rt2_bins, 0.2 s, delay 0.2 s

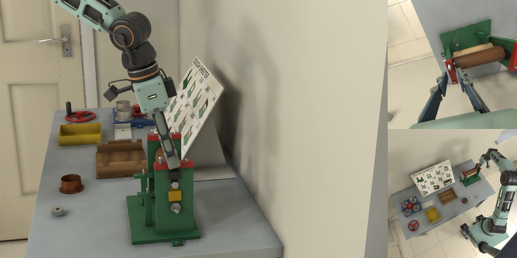R 610 -271 199, 27 -1 -96, -1 100 -1, 29. Base. Camera 477 -1395 658, 15 93 -33, 99 -16 -1

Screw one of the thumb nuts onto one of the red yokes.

0 103 143 146 124 134 165 166 128 128 128
